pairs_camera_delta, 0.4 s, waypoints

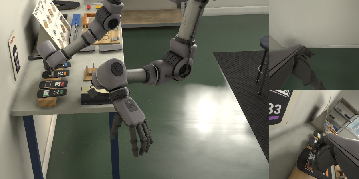R -425 -93 2068, -1 78 63, -10 -63 77, 24, tips 16 32 122, 23 74 125, 5 69 125, -11 40 62, -27 38 56. L -29 165 1242, -11 93 36, -70 -33 64, 96, tips 15 12 123, 26 -105 124, 5 -106 125, -16 -106 122, -40 -102 103. Base. Camera 1040, -1 -86 -52

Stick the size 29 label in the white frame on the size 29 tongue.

R: position x=+3 y=-13 z=+1 rotation rx=+0.1 ry=+0.4 rz=-0.3 grip=+17 thumb thumb_x=-1 thumb_y=-14 thumb_z=+3 index index_x=+0 index_y=+1 index_z=+0 middle middle_x=+0 middle_y=+5 middle_z=+0 ring ring_x=+0 ring_y=-1 ring_z=+5 little little_x=+0 little_y=+0 little_z=+3 | L: position x=+1 y=+0 z=+0 rotation rx=+0.0 ry=+0.0 rz=-0.1 | base forward=+0 left=+0 turn_left=+0.0
